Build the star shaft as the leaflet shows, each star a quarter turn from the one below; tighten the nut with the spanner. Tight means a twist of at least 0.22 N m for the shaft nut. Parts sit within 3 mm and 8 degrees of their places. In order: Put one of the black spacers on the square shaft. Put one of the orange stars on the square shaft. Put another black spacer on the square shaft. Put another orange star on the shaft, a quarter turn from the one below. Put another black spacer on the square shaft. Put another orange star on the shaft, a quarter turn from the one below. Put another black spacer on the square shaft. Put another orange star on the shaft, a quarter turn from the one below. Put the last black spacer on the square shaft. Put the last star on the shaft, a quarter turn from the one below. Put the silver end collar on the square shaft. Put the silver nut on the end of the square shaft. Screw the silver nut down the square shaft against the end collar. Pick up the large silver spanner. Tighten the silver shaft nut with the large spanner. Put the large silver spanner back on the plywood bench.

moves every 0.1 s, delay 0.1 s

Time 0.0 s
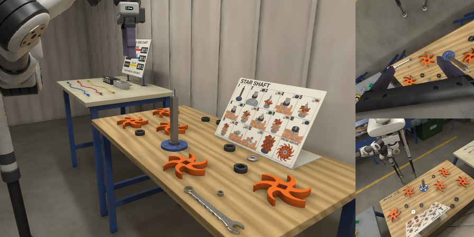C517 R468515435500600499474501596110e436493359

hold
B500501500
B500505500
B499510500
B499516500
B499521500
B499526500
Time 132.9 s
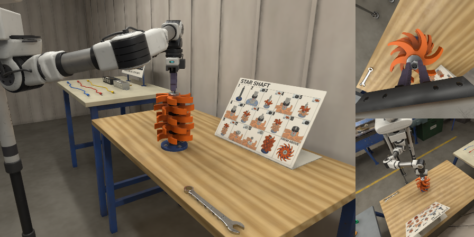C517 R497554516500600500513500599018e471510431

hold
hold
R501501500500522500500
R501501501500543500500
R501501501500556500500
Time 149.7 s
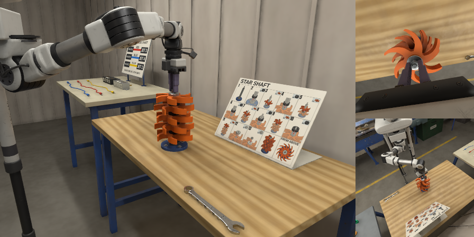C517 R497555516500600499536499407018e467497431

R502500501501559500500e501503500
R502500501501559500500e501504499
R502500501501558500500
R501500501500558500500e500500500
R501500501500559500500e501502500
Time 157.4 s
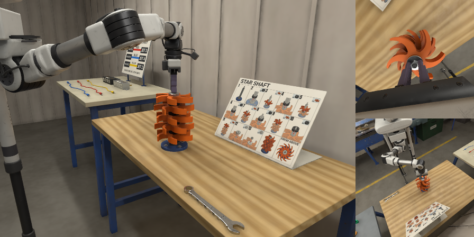C517 R497555516499600500497500400018e467497431

R502500501500559500500e501503500
R502500501500558500500
R501500501500558500500
R501500501500546500500
R501500501500525500500
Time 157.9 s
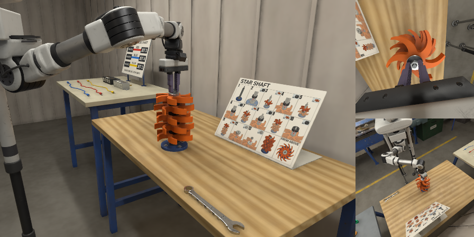C517 R497555516500600500414500449018e466495431

R501500501500508500500
hold
hold
R501500500500499500514
R501500500500499500513
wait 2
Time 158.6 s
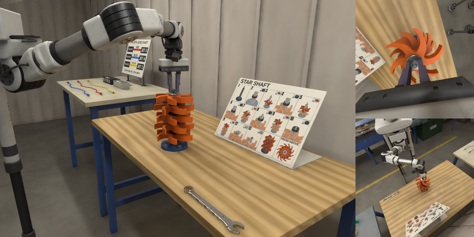C517 R497555516500600500405500470018e466493431

hold
hold
R500500500500496500500
R500500500500478500500
R500500500500457500500
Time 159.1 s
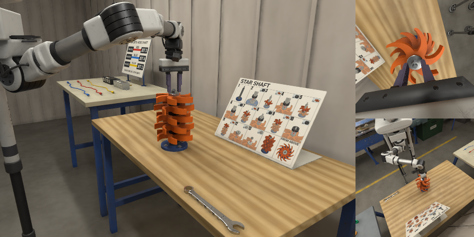C517 R498555516500600500409500460031e466494431

R500500500500444500500
R500500500500442499500
R500500500500442499500
R500500500500442499500
R500501500500441500500
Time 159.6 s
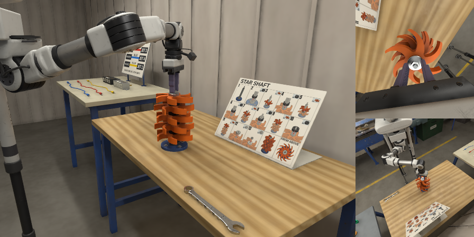C517 R498555516500600500473500404031e468499431

R500500500500441500500e504516498
R500500500500442500500
R500500500500442500500
R500501500500442500500
R500500500500441499500
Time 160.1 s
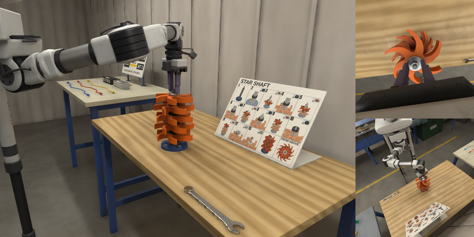C517 R498555516500600500567500426031e470506431

R500500500500441499500
R500500500500442500500
R500500500500442500500
R500500500500442500500
R500500500500441500500
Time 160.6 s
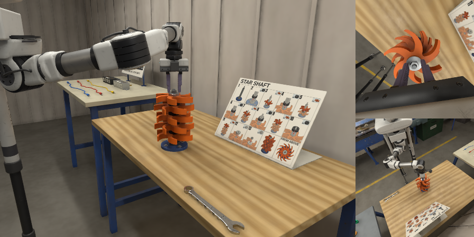C517 R498555516500600500599500517031e471510431

R500500500500441500500
R500500500500442500500e499498498
R500500500501442499500
R500500500500442499500
R500501500500441500500
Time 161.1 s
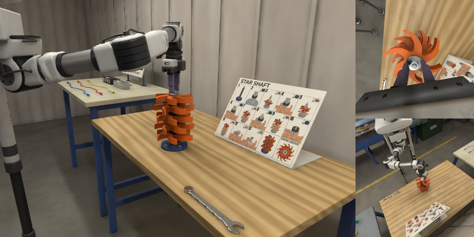C517 R498555516500600500538499592031e471511431

R500501500500441500500
R500500500500442500500e500500500
R500499500500442499500e498489499
R500499500500445499500
R500500500500464500500
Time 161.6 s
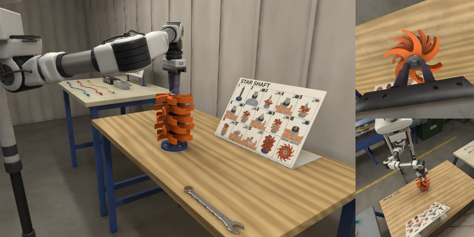C517 R498555516500600500443500582031e471512431

R500501500500485500500
hold
hold
hold
R500500500500500500469
hold
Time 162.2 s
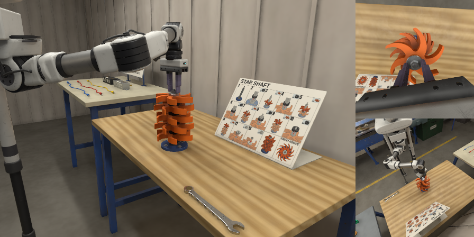C517 R498555516500600500426500567031e471512431

hold
hold
hold
hold
R500500500500512500500
R500500500500533500500
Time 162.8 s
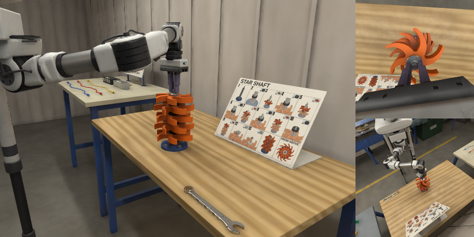C517 R498555516500600500426500567018e471512431

R500500500500550501500
R500500500500556501500
R500500500500557501500
R500500500500557501500
R500500500500557501500
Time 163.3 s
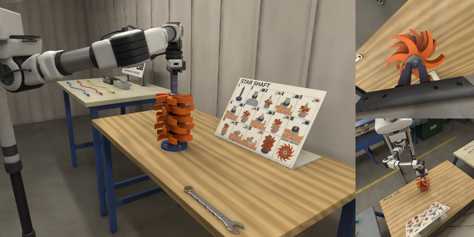C517 R498555516500600500503500600018e470507430

R500500501500557501500
R500500501500558500500
R500500501500558500500
R500500501500557500500
R500500501500557500500
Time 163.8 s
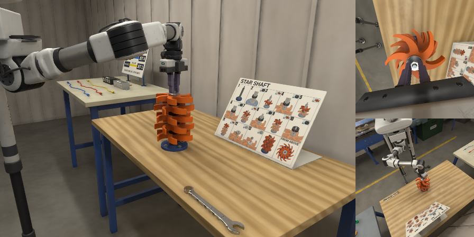C517 R498555516500600500580500560018e469503430

R501500502500557500500
R501500502500557500500
R501500502501557500500
R501500502501558500500e499498500
R501500502501558500500
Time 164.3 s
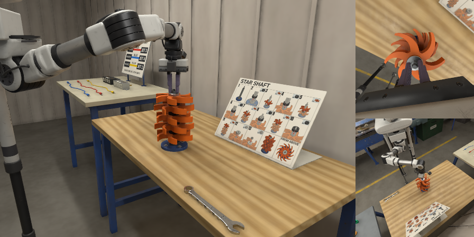C517 R497555516500600499594500467018e467497431

R501500502501557500500e499497501
R501500502501557500500e501502500
R502500502501557500500
R502500502501557500500e500498501
R502500501500558500500e501503500
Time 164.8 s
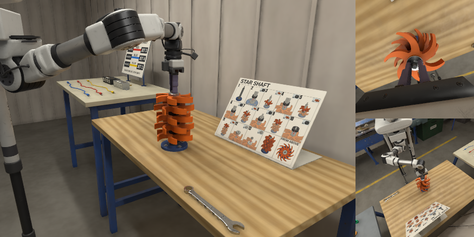C517 R497555516500600500524500403018e467497431

R502500501500546500500
R502500501501525500500
hold
hold
hold
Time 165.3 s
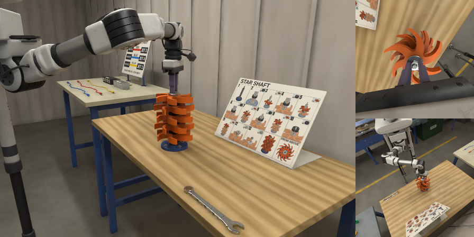C517 R497556516499600500464500407018e467497431

R502500501500511500500
R502500501500521500500
R502500501500518500500
hold
hold
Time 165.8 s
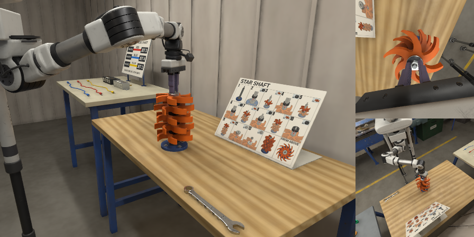C517 R497556516499600500446499416018e467495431

hold
R502500501500500499520
hold
hold
hold
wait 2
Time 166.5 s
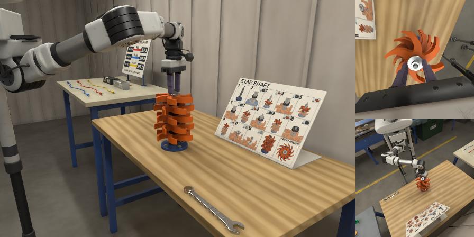C517 R498556516500600500445500416038e467495431

R500492498
R500480497501500500500e498497496
R500476486501501500500e499506486
R499483469500503500500e495509471
R500496453500504500500
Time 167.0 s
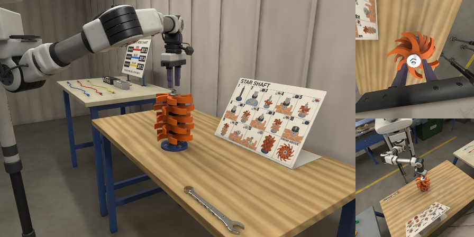C517 R498549513500600501445501417038e466495429

R499508446500504500500
R499516444500504500500
R499520443499504500500
R501520443499504500500
R501519443500505500500
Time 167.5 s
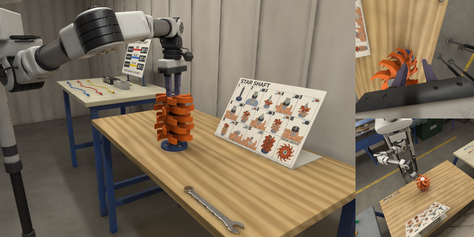C517 R497554486501600500439501421038e457499406

R504519444500506501500
R507520444500506500500e475515465
R512522446499507500500
R516523447499508500500
R519524448500509500500
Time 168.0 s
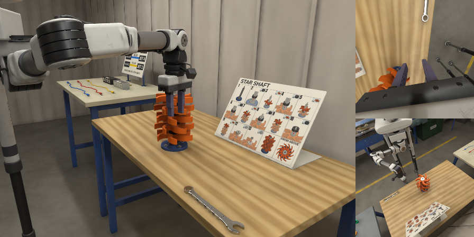C517 R501565456500600500430501429038e443506386

R520525449500509500500
R520528451500508500500
R520531453499507500500
R520534455499507500500
R520535457499506499500
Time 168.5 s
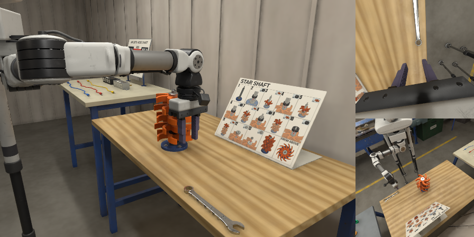C517 R511580432500600500421500439038e437514379

R520536457500505499500
R520537457500505500500
R518534461500505500500
R515529469499504499500
R511519479499503499500
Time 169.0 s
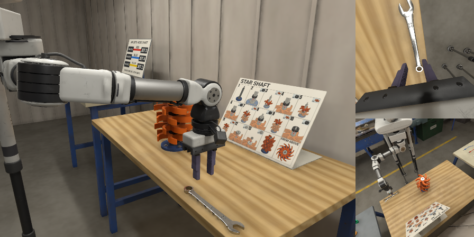C517 R519596413500600501416500446038e437522378

R505509490
hold
R500500500
hold
R501501499
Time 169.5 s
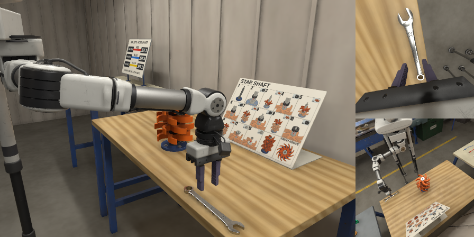C517 R521599409501600500415500447038e437525378

R502510496
R503521492
R504527491
R504527491500500501500
R503524494
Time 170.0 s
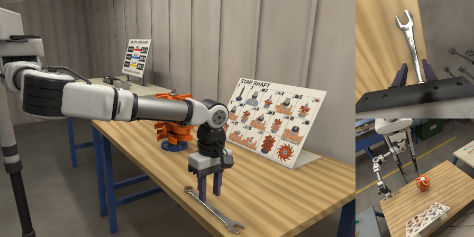C517 R523609406500600500415500447038e438530379

R501519496500500500500
R500511499e499510500
R500504500
hold
R500500500
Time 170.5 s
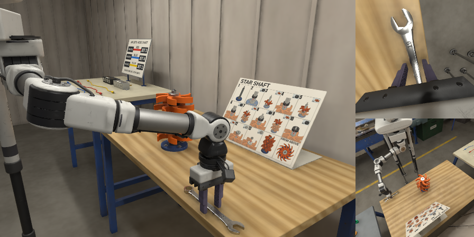C517 R523614405500600500415500447038e438534379

hold
hold
R500500500500500500462
hold
hold
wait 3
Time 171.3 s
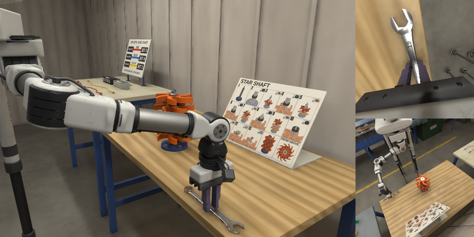C517 R523614405500600500415500447019e438534379

R500498500
R500487501500499500500
R499472502500498500500
R496460507500494500500
R493455513500489500500
R491458519500484500500
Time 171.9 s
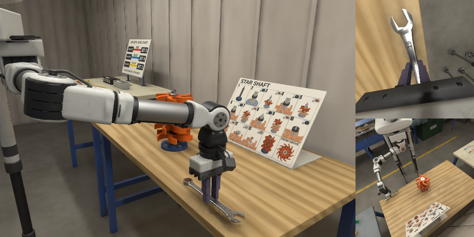C517 R523605406500600500417500444019e438529378

R491463522500481500500
R490468523500480500500
R490469523500480500500
R489468523500480500500
R489468523500480501500
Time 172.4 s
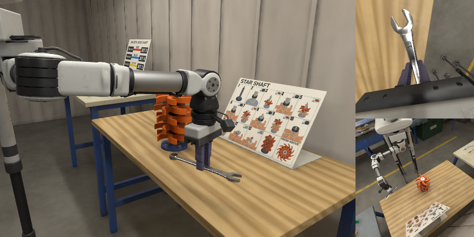C517 R518587417501600500438500421019e436519378

R489468523500480501500
R489469523501480500500
R490468523500480500500
R490468523500480500500
R489469524500480500500
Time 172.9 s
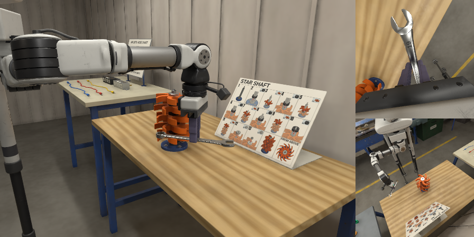C517 R512569429500600500472500404019e436510380

R489471523501480500500
R489473523500480500500
R490475523500480500500
R489479523500480500500
R489482523500480500500
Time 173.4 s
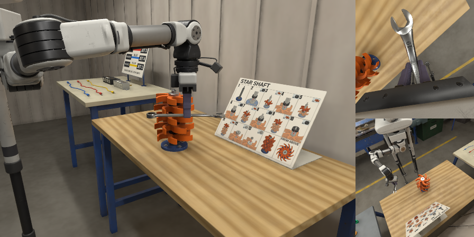C517 R507557440500600500504500400019e437505382

R489486523500480500500
R490488523500480500500
R490492523500480500500
R489495523500480500500
R489498523500480500500e510505507
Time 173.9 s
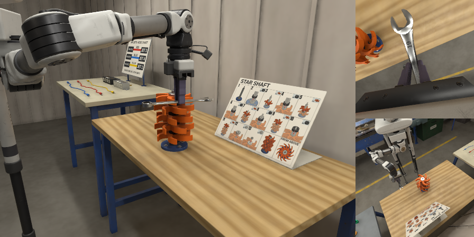C517 R502550451500600500538500408019e441503385

R489500523500480500500
R489501523500480500500
R489501523500481500500
R489501523500480500500
R490501523500480500500
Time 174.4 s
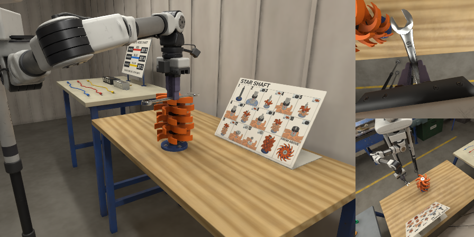C517 R497550463500600500567500426019e445504389

R490501523500480500500
R489501523501480500500
R489502524501481500500
R490503526500482500500
R494506527500487500500
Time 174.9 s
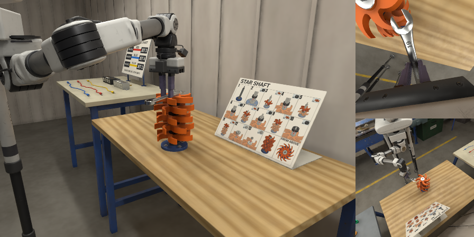C517 R492551474500600501588500453019e451506394

R498509526500493500500
R500507518
R500504509500499500500
hold
hold
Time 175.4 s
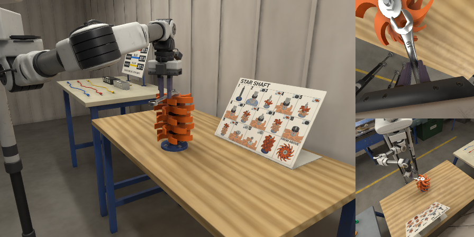C517 R490554484500600500594500465019e456507401

hold
R501501503
R501502506500499500500
R501502508
R500501507
R500500506
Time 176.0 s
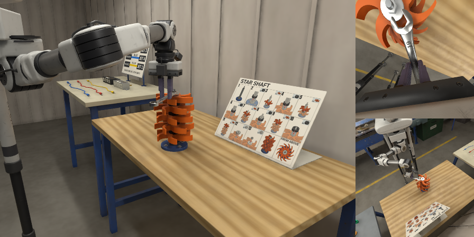C517 R490555486500600500594500466019e458507402

R500499505
R499499504
R498499505
R497500505
hold
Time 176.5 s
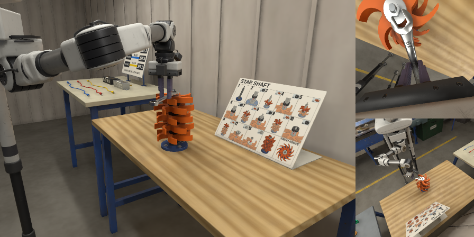C517 R490555488500600499594500466019e459507404

R500500501500499500500
R501499502500498500500
R502499503500497500500
R502499503500497500500
hold
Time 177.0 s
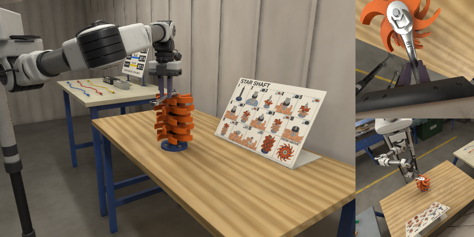C517 R490555490500600500595500467019e459507405

hold
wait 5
R499500503
R499500506500501500500
R493499508500508500500
R487499507500515500500
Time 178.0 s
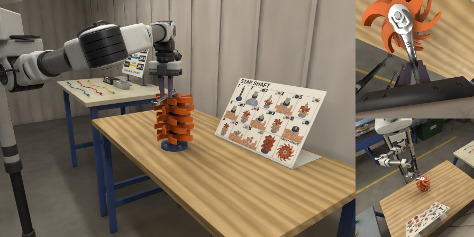C517 R490556491500600500595500468019e460507406

R484499507500519500500
R484499508501519501500
R485499510501519501500
R485499511500519500500
R486499512500519500500
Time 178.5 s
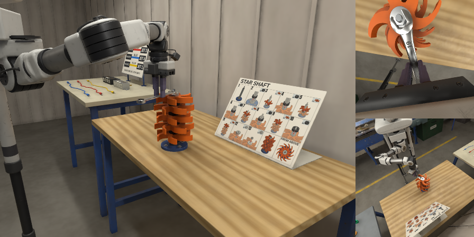C517 R483555495500600500579500438019e460502408

R486499513501519500500e503496509
R487499514501519500500
R488499515501519500500
R489499517501519501500
R490499518501520501500
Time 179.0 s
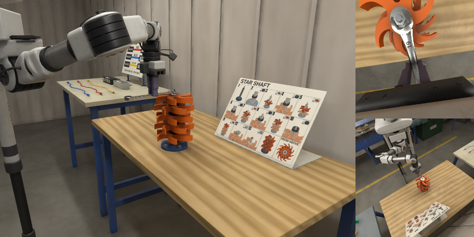C517 R477555501500600499556499417019e461500412

R491499519501519500500
R493499518501517500500
R495499513501511500500
hold
hold
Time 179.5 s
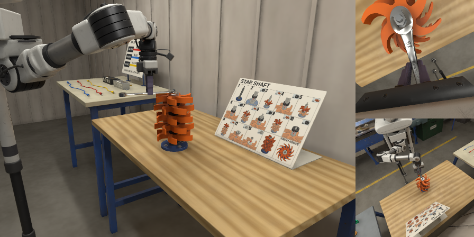C517 R473555508500600499527499404019e462495418

hold
R498499509501506500500e504504507
R496499516501514500500e509511513
R496499521501519500500e510510517
R497499521501519501500
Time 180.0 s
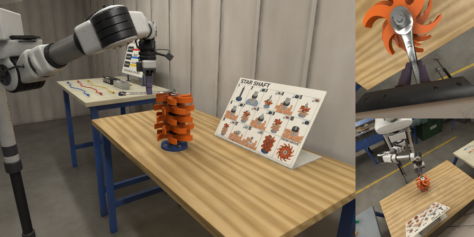C517 R473555510500600499516499401019e464497421

R499499521501519501500
R500500520501518500500
R500500515501511500500
hold
hold
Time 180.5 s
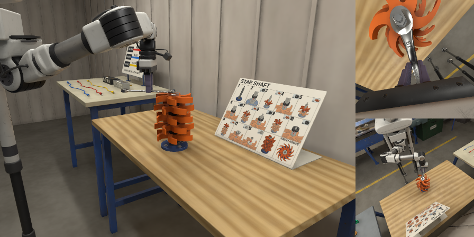C517 R472555518500600499485499401019e466496429

R500499503502499500500
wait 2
R499499501501496500500
R498499498501495500500
R492499497501495500500
R485498497
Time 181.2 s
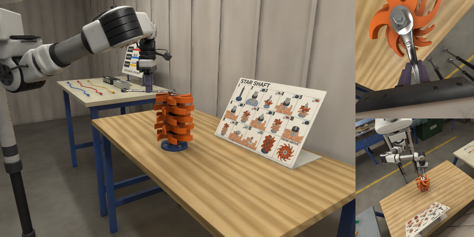C517 R472555518500600499487499401019e466496428

R480497497
R479495495e501507494
R484491486501501500500e501515487
R492489475500504500500
R507490462500508500500
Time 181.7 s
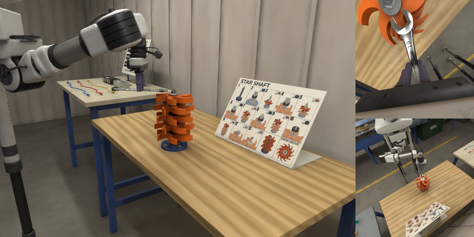C517 R463553514500600500487500401019e465498424

R520494454500510500500
R528497450500512501500
R530499450500512501500
R530502450499512500500
R529507450499511499500
